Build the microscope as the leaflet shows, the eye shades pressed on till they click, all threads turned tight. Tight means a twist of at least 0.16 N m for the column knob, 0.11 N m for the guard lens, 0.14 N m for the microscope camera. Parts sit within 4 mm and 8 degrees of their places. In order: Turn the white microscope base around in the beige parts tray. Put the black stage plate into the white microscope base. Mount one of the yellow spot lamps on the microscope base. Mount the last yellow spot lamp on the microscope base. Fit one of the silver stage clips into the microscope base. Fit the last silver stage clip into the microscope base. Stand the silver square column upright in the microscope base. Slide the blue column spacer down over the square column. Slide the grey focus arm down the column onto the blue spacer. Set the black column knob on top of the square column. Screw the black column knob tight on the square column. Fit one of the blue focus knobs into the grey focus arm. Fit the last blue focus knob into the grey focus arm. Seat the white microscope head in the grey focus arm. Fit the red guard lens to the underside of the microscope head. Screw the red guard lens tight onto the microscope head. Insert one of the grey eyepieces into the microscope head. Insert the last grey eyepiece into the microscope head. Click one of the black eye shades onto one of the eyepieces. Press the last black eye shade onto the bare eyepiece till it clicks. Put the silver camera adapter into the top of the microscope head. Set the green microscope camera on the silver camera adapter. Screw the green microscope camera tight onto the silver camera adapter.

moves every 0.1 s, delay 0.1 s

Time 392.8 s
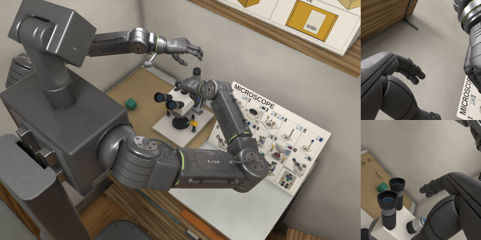C552 R507735464488594533428469563081t512489603i520587605m505590605r491534555l482533550e542701364 L511711486563577509422562512055t512494604i520427605m505427605r492466555l482467550e391702486

R520514500499507513500 L467560536487473506500
L462560533487475508500
R501501500 L459560530487477509500
L456559528488479511500
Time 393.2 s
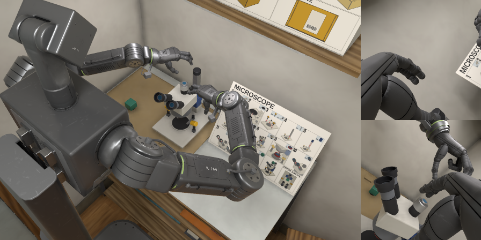C552 R516742464473590533442457570081t512489603i520587605m505590605r491534555l482533550e539706361 L501730498555582516421557478055t512494604i520427605m505427605r492466555l482467550e385716475

L454559526489481512500
L453558524489482513500
L451558521490484513500
L450556519491485513500
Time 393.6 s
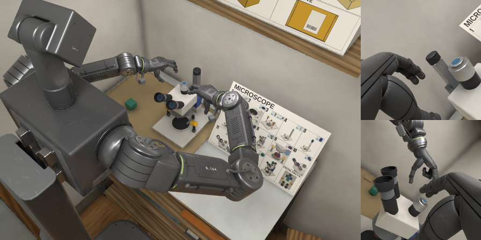C552 R516742464473591533443457570081t512489603i520587605m505590605r491534555l482533550e539706361 L486751508540590514422542453055t512494604i520427605m505427605r492466555l482467550e378721469

L449555517491486513500
L448554516492487513500
L447553515492488514500
L447553514493490514500
